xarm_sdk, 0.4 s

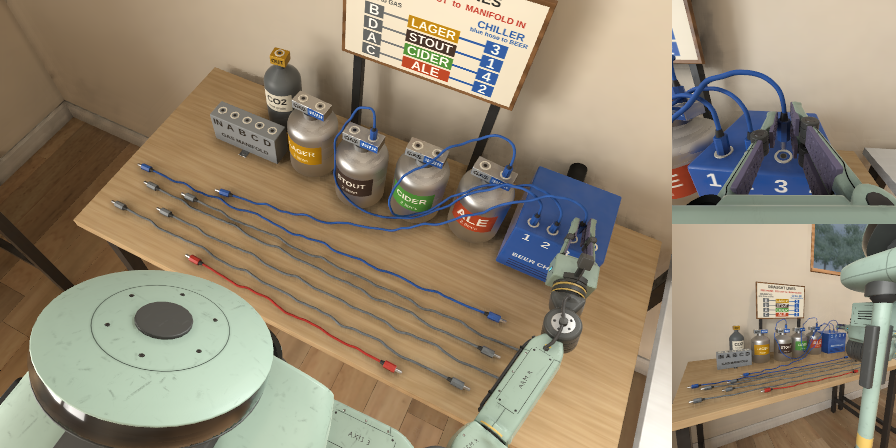R 814 -460 1006, 100 8 1, 8 -100 1, 15. Base. Camera 65 -249 1950, 47 23 -85, 46 -89 1
arm.set_servo_cartesian([813.9, -460.3, 1006.1, 61.6, -89.2, 123.0])
arm.set_gripper_position(109)
base.move(0.0, 0.0, 0.0)

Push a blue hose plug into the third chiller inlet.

arm.set_servo_cartesian([810.8, -460.6, 996.7, 15.6, -89.0, 169.0])
arm.set_gripper_position(2)
